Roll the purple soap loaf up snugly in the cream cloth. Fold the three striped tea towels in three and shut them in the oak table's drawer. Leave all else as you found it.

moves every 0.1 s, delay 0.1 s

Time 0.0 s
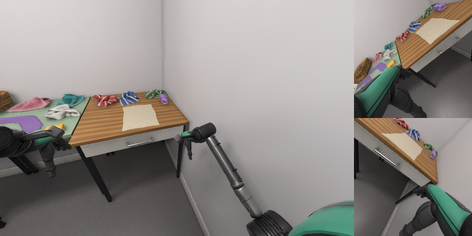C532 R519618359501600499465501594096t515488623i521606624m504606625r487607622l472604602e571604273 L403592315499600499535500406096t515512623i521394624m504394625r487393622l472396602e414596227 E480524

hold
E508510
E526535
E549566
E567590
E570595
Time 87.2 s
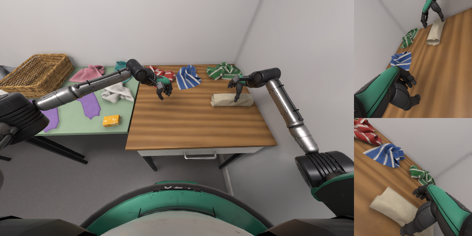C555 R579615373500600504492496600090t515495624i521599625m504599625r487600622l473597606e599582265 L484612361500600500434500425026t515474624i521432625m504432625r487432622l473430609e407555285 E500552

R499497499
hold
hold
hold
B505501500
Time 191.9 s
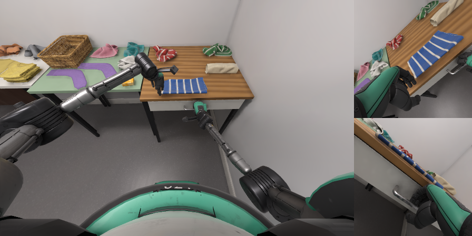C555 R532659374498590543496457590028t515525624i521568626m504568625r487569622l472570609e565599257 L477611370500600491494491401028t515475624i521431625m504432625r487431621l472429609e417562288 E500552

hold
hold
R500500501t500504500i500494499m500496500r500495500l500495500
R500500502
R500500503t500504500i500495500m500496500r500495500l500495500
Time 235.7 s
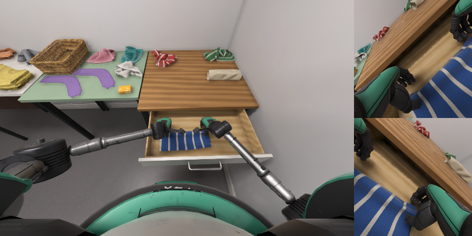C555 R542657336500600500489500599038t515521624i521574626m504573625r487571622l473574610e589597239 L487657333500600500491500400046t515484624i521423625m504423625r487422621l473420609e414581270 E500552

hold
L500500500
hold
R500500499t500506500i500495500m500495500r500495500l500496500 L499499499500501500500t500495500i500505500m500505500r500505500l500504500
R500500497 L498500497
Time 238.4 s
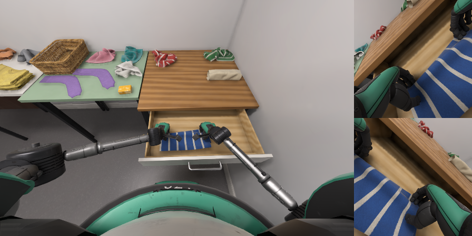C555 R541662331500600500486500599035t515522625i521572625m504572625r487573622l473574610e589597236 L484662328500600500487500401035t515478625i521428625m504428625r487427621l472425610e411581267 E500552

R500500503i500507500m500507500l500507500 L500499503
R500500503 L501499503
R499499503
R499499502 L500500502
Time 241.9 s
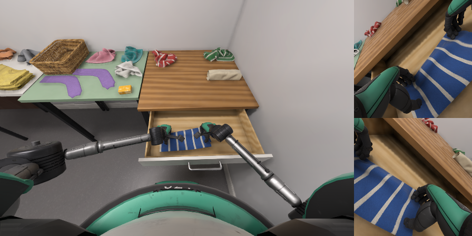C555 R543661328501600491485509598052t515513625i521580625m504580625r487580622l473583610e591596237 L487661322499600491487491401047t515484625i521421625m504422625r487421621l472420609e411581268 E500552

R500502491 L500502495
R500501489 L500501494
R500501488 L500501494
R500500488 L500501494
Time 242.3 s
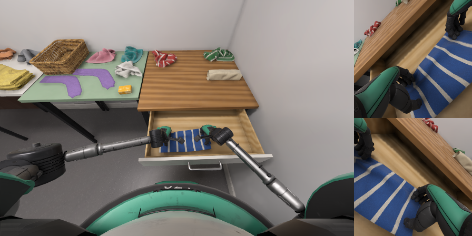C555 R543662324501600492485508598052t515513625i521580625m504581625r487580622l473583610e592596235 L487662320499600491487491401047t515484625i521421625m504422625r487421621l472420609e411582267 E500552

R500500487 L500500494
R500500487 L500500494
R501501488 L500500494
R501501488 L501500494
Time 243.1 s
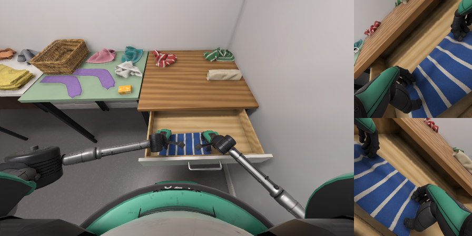C555 R543662315501600492485508598052t515513625i521580625m504580625r487580622l473583610e595594228 L487662316499600491487491401048t515484625i521422626m504422625r487421621l472420609e410582265 E500552

L500500500
hold
R499499500m500500501 L500499500
R500494501501500500500 L499494501501500500500i500500499e498496503
R500488503502500500500 L499487502502500500500
R500484505502500500500 L498483503502500500500
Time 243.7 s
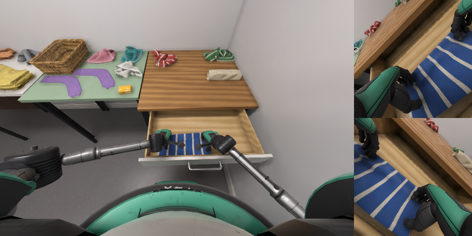C555 R543661315501600492485508599052t515513625i521580625m504580626r487580622l473583610e595594227 L487661316499600492487492401047t515485625i521422626m504422625r487421621l472420609e410582265 E500552

R500483505502500500500m500500499 L498483504502500500500
R500483505503500500500 L498484503503500500500
R501485504 L499485502
R500490502501500501500 L499490502501500499500
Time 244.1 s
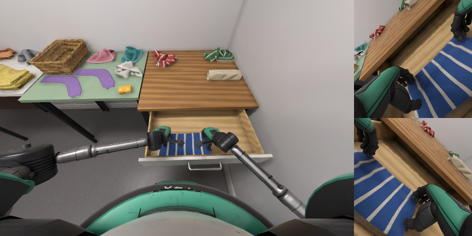C555 R543654317501600495485505599052t515513625i521580625m504580625r487580622l473583610e596593227 L486655318499600495487495401047t515485625i521422625m504422625r487421621l472420609e407580266 E500552

hold
hold
hold
R500493501501501500500 L500493498501500500500t500494500i500505500m500506500r500505500l500504500
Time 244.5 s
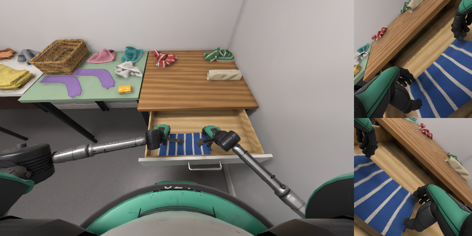C555 R543652318500600496485504599052t515513625i521580625m504580625r487580622l473583610e597593227 L486652318500600496487496401047t515485625i521422625m504422625r487421621l472420609e406579265 E500552

R501484503501502500500 L500484497t500488500i500511500m500511500r500511500l500510500
R501475504502503500500 L499474496502500500500t500488500i500511500m500512500r500512500l500511500
R502469506502504500500 L498469495502500500500t500488500i500511500m500512500r500512500l500511500e490490503
R503467509502504500500 L499469490502500500500t500490500i500511500m500510500r500511500l500511500e490490502
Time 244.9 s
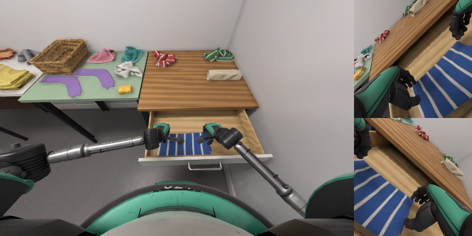C555 R543645319500600498488502599052t515513625i521580625m504580625r487580622l473583610e597593227 L486645317500600498487498401026t515474625i521432625m504433625r487432621l472429610e404578265 E500552

R503468513501503500500 L500474484501501500500t501491498i500504499m500502499r500506500l500506500
R505471520 L502483474t500500499i500501500m500502500r500501500
R506475525500501500500 L503491464500502500500t500499500i500501500r500502500l500502500
R507476528 L505494459t501487496i500508498m500505499
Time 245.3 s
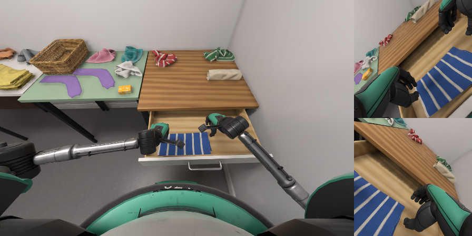C555 R545632326500600500492500600052t515513625i521580625m504580625r487580622l473583610e597593232 L486635309500600500486500401012t515466623i521438625m504438625r487439622l472437610e401574264 E500552

R508476528 L504495459500502500500t500501501i500501500m500502500
R508477528 L504499462t500497499i500501500m500502499e498505490
R508478527 L503503466501501500500t501489495i499506498m500504498e500505491
R507477527 L503505469501501500500t500501500i500499500m500500501
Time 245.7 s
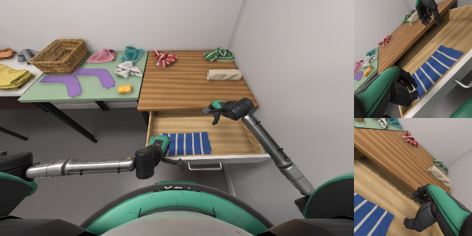C555 R547622338500600500492500600052t515513625i521580625m504580625r487580622l473583610e596593243 L488634293500600501484501401005t516462623i521442625m504442625r487441622l472439610e399577259 E500552

R507477527 L503507470501501500500t501492498i500503499m500502500
R507477527 L503508471502501500500t501493498i500503499m500502500
R507478526 L503509474502501500500t502482492i499510496m500506497
R506481523502500500500 L502513483502501499500t499507502i500497501m500498500
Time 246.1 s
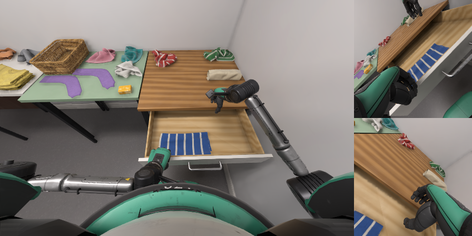C555 R550613349500600500492500600052t515513625i521580625m504580625r487580622l473583610e594591254 L490637281500600503482503402000t516454621i521444624m504445624r487441622l472439610e400580254 E500552

R505484520503500500500 L500518493503500499500t499511504i500498502m500496502
R505485518503500500500 L499521499504500499500
R505486517503500500500 L500520500504500499500m500498501e503503499
R503488515503500500500 L500516500
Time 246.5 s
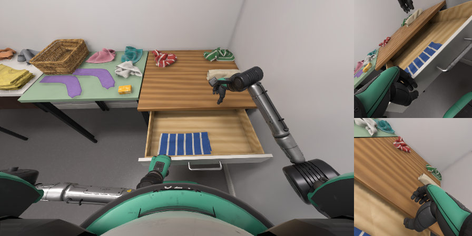C555 R552607357500600503492497600052t515513625i521580625m504580625r487580622l473583610e593588261 L490644278502600508482508402006t515463624i521442626m504442625r487441622l472439610e400582251 E500552

R502492511 L500512500502500500500t500501500
R501496506501500500500
R501499502 L500504502m500497501r500497501
Lm500496502
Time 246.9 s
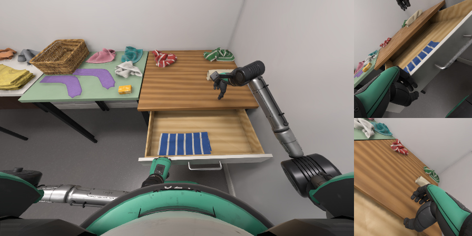C555 R553604361499600505492495600052t515513625i521580625m504580625r487580622l473583610e592587265 L490648278502599511482511402006t515464624i521442626m504444624r487443621l472439610e401583251 E500552

Lr500496501
Lm500495502
L499502505500500500500r500496501
R500500501 L499502508500499500500m499495501r500496501
L499502512501499499500m499494502r500495501
L499502516502498499500m499493502r499494502
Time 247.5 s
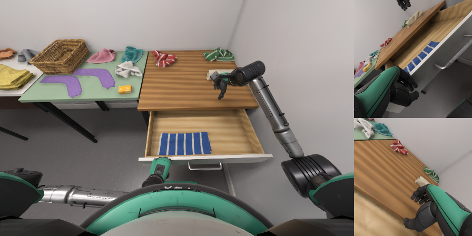C555 R553604361500600505492495600052t515513625i521580625m504580625r487580622l473583610e592587265 L490648278502599512482512402006t515465624i521442626m504445624r488444621l472439610e402583251 E500552

L498503518502498500500m499492503
L498502518502498500500m499491503r499493502
L498502523502499500500
L498502530502499499500m499491502
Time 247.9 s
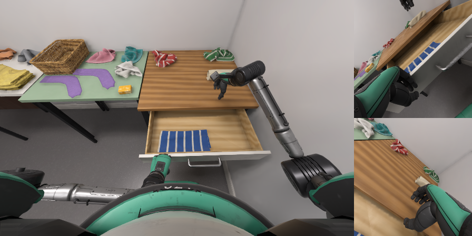C555 R553604361500600505492495600052t515513625i521580625m504580625r487580622l473583610e592587265 L490648282502599516485516402006t515464624i521442626m504444625r488442621l472439610e402584251 E500552

L497501535502498499500
L497501536502498500500m499491502e502495513
L497500536503498500500m499491503e502495514
L497500536503499500500
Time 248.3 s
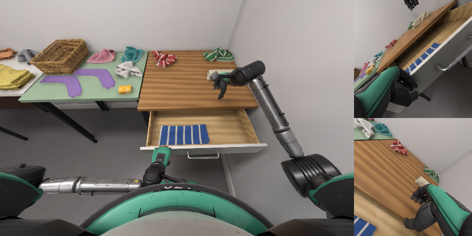C555 R553603361500600505492495600052t515513625i521580625m504580625r487580622l473583610e592587265 L490649293502598519487520403007t515465624i521442626m504443624r488441622l472439610e403583254 E500552

L497500535503498499500m499490503
L497499536503498499500
L497499536503498499500
L497498536503498500500
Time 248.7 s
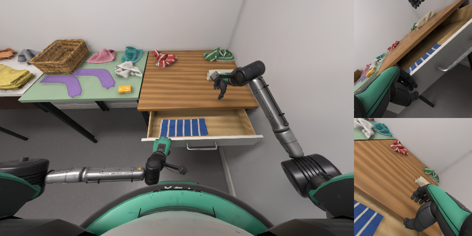C555 R553604361500600505492495600052t515513625i521580625m504580625r487580622l473583610e592587265 L489649305503597524489524404007t515464624i521442626m504442625r488440622l472439610e404582258 E500552

L497498536503498500500e504496512
L497498536503498500500m500490503e505496513
L497498536503498499500r499497501e505496512
L497498536503499499500
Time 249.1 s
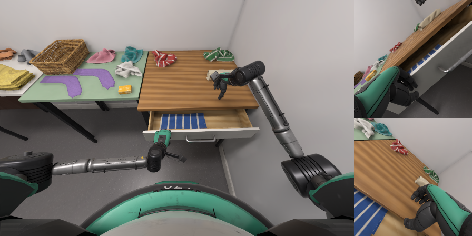C555 R553604361500600505492495600052t515513625i521580625m504580625r487580622l473583610e592587265 L489649317502596528491528404007t515464624i521442626m504443625r487440622l472439610e407582262 E500552

L497498536504499500500r500498501
L497497536504498500500
L498497536503498499500m499489503r500499501
L498497536503499499500
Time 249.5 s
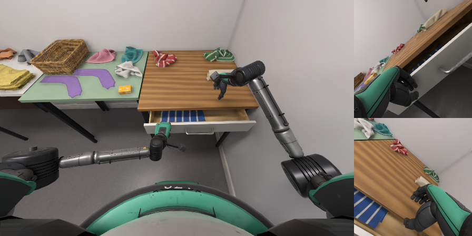C555 R553604361500600505492495600052t515513625i521580625m504580625r487580622l473583610e592587265 L488649329502595532493532406007t515464624i521442626m505443625r487440622l472439610e409582265 E500552

L498497533503499500500r500499500e508497512
L498497530503498500500
L498497526r500500499
L498497524502499500500m499488503
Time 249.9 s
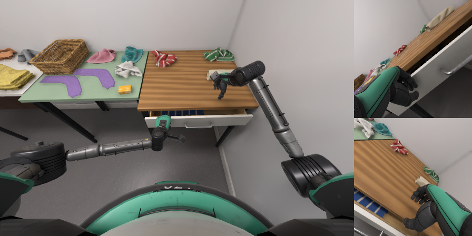C555 R553604361500600505492495600052t515513625i521580625m504580625r487580622l473583610e592587264 L488649340502593536494536407007t515464624i521442626m504443625r487440622l472439610e412582269 E500552

L498497522502499500500
L498497521502499500500
L498497519r500501500
L498497516501499500500m498487503
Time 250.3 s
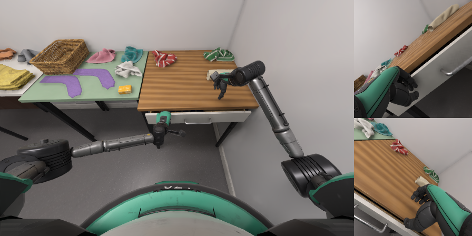C555 R553604361500600505492495600052t515513625i521580625m504580625r487580622l473583610e592587265 L487650347502593538495538408007t515464624i521442626m504443625r487440622l472439610e415582270 E500552

L498497512
Lm498487504
L498497506m499486504
hold
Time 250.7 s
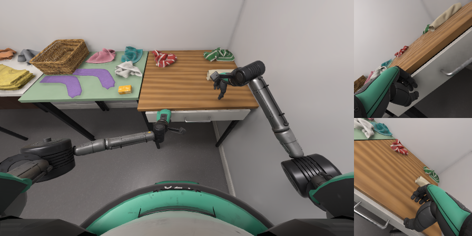C555 R553604361500600505492495600052t515513625i521580625m504580625r487580622l473583610e592587265 L487649350501592539496539408007t515464624i521442626m504443625r487441622l472439610e416582271 E500552

L498497505t500503500i500497499m499484503r500498500l500498500
L498495502t500508500i500492499m499477502r500492500l501492500
L498493498t500513500i500486500m500474501r500487500l500488500
L497488494498500500500t500517500i500483500m500468500r500483500l499485500e491493501
L496482492497500500500t500518500i500483500m500464498l500485500e487490502
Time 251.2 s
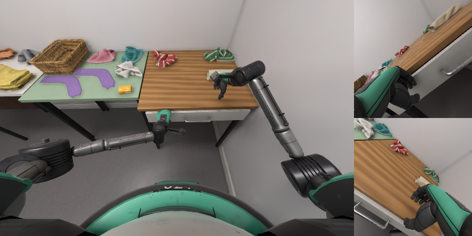C555 R553604361500600505492495600052t515513625i521580625m504580625r487580622l473583610e592587264 L487648348501592539496539408026t515474624i521432625m504432625r487432622l472430610e415582271 E500552

L494474493494500500500m500472497r500488500l501488499e484486504
L492465496492499500500t500507500m500486498l501493499e483483505
L492458498491499500500m500509501e484479507
L491458498490499501500m500517502
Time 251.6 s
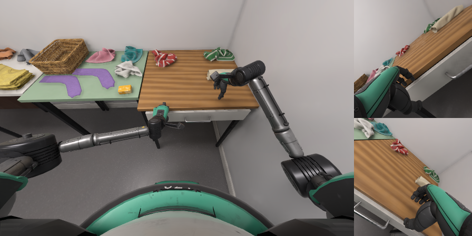C555 R553604361500600505492495600052t515513625i521580625m504580625r487580622l473583610e592587264 L485636345501595531497531405065t515489624i521418625m504399623r487418622l473416609e409576271 E500552

L488460503490500501500m500516502
L485463510490499501500
L480466518490499501500
L478468524490499500500
